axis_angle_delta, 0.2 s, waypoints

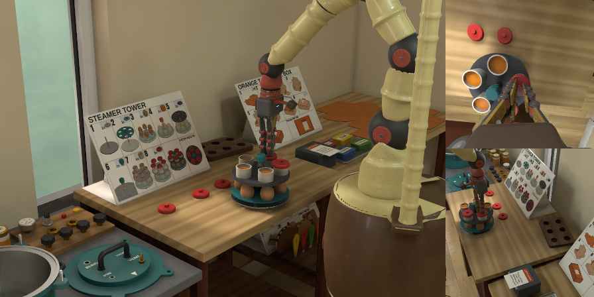R 408 -168 151, 0 0 -100, -34 -94 0, 14. Base. Camera 76 1824 928, 22 -91 -36, -97 -24 0

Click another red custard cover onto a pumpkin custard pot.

position: -0.1 0.0 0.3; gripper: 2.9
base: 0.0 0.0 0.0
